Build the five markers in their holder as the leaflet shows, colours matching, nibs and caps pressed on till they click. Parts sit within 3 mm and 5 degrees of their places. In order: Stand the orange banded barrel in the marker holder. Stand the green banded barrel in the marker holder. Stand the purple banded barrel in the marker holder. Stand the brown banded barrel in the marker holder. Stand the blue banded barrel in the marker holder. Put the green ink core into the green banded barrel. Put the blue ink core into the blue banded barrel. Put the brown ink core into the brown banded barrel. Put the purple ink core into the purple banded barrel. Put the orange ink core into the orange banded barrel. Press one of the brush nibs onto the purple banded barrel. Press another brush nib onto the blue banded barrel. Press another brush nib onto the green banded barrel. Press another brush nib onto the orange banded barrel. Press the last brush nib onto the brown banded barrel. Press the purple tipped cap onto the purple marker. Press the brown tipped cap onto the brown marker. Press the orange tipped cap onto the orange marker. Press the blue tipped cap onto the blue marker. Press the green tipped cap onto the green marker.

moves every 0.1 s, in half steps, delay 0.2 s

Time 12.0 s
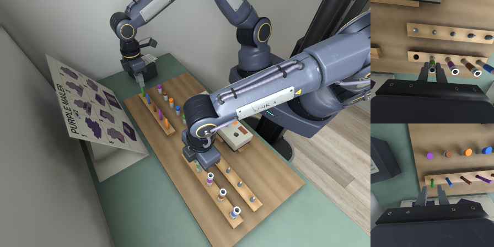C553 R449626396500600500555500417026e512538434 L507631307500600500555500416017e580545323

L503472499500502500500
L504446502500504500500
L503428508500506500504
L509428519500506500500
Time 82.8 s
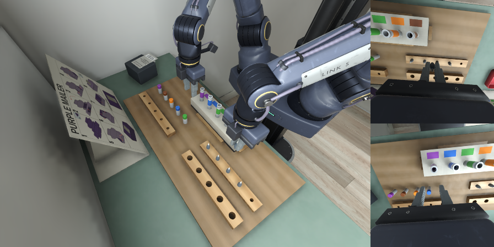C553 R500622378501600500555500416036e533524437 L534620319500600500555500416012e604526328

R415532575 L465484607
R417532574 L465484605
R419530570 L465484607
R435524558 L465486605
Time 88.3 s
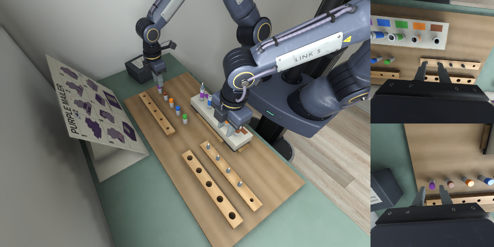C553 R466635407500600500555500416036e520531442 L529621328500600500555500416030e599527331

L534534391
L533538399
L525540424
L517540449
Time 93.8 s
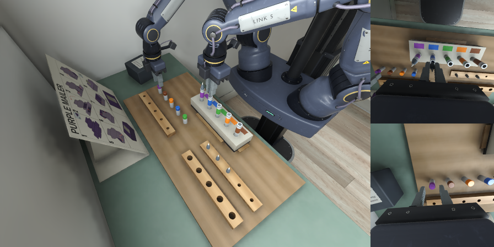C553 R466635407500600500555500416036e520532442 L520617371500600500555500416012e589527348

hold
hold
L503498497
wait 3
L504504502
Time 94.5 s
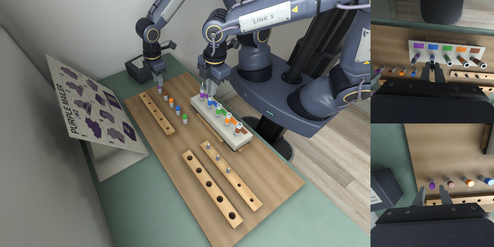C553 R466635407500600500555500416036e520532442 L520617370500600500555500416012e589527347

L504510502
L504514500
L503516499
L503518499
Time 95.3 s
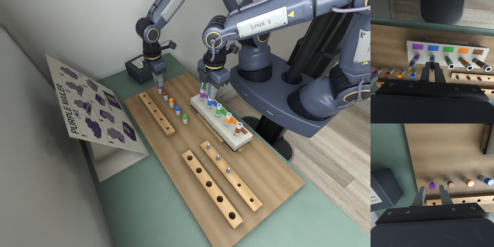C553 R466635407500600500555500416036e520531442 L520621371500600500555500416012e587528348

L504518500
L504516500
hold
L504514500
L504508500
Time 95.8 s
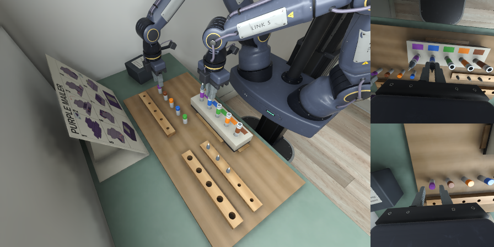C553 R466635407500600500555500416036e520532442 L520622371499600500555500416012e587528348

L504500500501500498518
hold
hold
L504498500
L502492501
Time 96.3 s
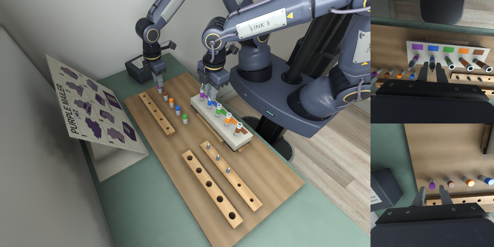C553 R466635407500600500555500416036e520532442 L520622370500600500555500416027e587528348

L502472501
L503448497
L507428483
L508424464
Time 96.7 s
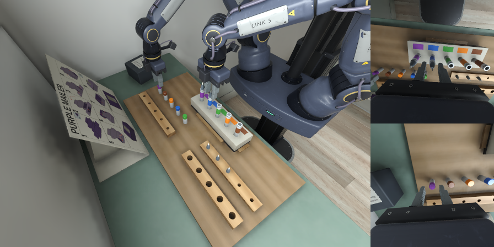C553 R466635407500600500555500416036e520532442 L520618371500600500555500416030e588528348

L514454434
L518496410
L519530395
L521546396
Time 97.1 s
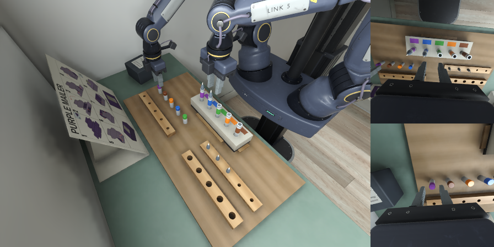C553 R466635407500600500555500416036e520532442 L522607361500600500555500416030e595525344

L520554398
L521556396e505516452
L520556398
L520556398
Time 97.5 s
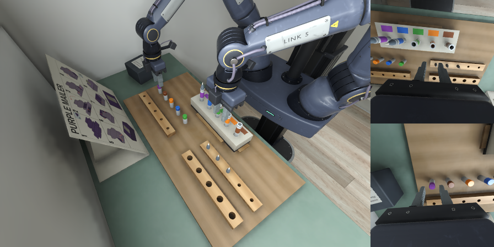C553 R466635407500600500555500416036e520532442 L526617339500600500555500416030e598526336

L520556398
L520554400
L516542420
L511530442
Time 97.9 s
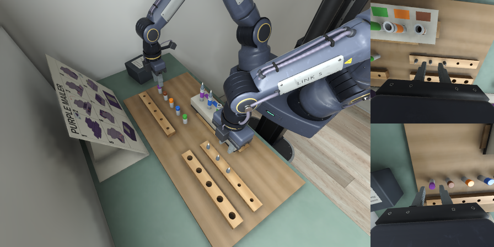C553 R466635407500600500555500416036e520532442 L530629317500600500555500416030e597530326

L507516468
hold
hold
hold
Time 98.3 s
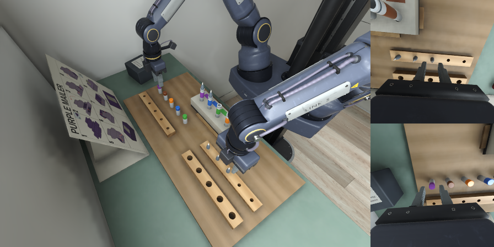C553 R466635407500600500555500416036e520532442 L532635307500600500555500416030e597534321

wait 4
L503510503
L503524503
L504540502
L503546499
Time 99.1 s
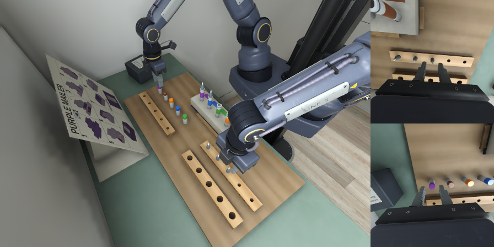C553 R466635407500600500555500416036e520532442 L532636307500600500555500416030e596534321

L503538499
L502520501
L502508501
hold
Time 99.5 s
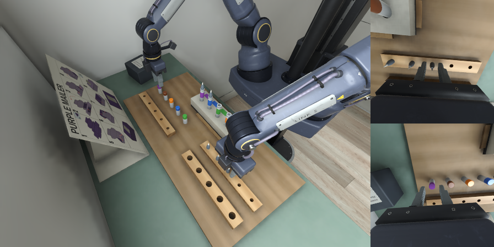C553 R466635407500600500555500416036e520532442 L532644307500600500555500416030e593537319

hold
L502498501499500502470
hold
L502498501500500500500
hold
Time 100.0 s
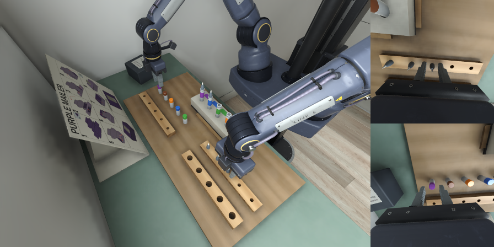C553 R466635407500600500555500416036e520532442 L532645307500600500555500416030e592538319

hold
hold
hold
hold
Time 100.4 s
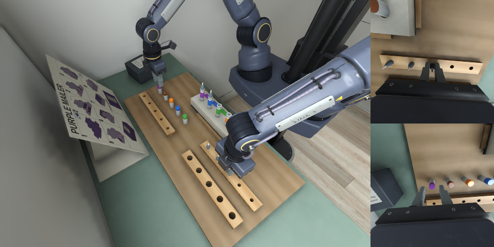C553 R466635407500600500555500416036e520532442 L532645307500600500555500416012e592538319

L502496501
L502476501
L500452504
L500430526
L497418549
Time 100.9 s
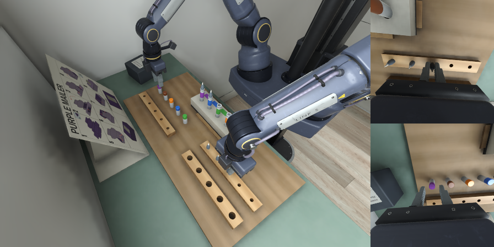C553 R466635407500600500555500416036e520532442 L532642307500600500555500416012e593537319

L496424572
L496438587
L495448597
L495456602
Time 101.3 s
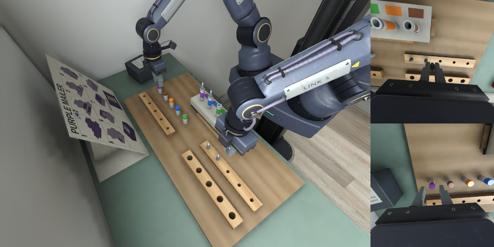C553 R466635407500600500555500416036e520532442 L531627318500600500555500416012e599530325

L493458605
L495462602
L493468605
L495480602
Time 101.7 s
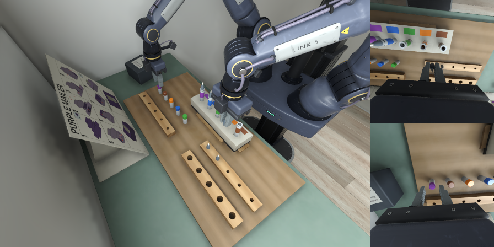C553 R466635407500600500555500416036e520532442 L529617340500600500555500416012e600526334

L497502576
L497518549
L501516520
hold
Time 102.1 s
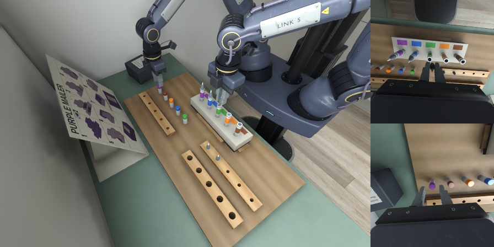C553 R466635407500600500555500416036e520532442 L528615358500600499555499416012e598524341

hold
L503500499
hold
L504504500
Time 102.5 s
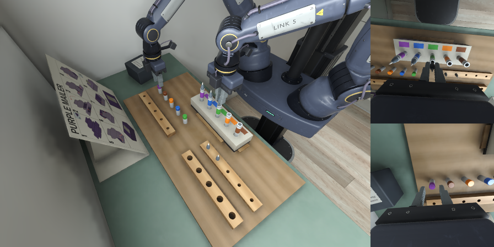C553 R466635407500600500555500416036e520532442 L528617360500600500555500416012e596525342

L504510500
L504514500
L503516499
L503518499
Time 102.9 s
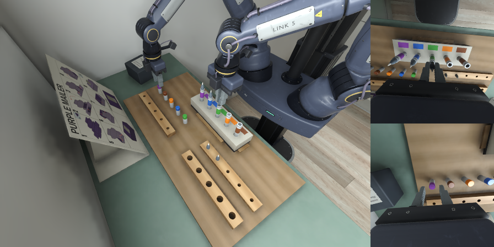C553 R466635407500600500555500416036e520532442 L528619360500600500555500416012e596525342

L503520499
L502518501
L504520500
L504520500
